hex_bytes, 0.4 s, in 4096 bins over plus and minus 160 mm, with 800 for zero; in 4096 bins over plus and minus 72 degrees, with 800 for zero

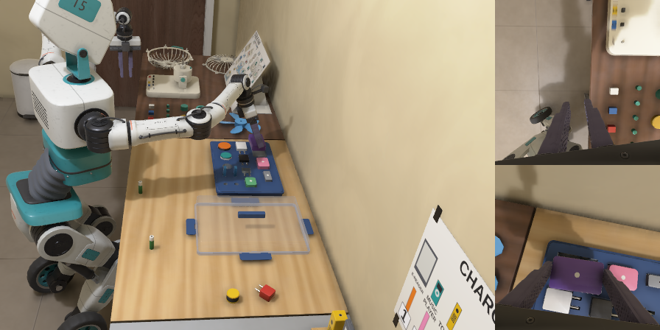R 142 1002 1741, 36 93 7, 18 1 -98, 91. L -449 930 2082, 0 100 1, 96 0 28, 26. Base. Camera 1091, 5 55 84, 100 -10 0

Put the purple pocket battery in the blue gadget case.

7DB7DD8E97DB800847600800800800800800800CC8800800800
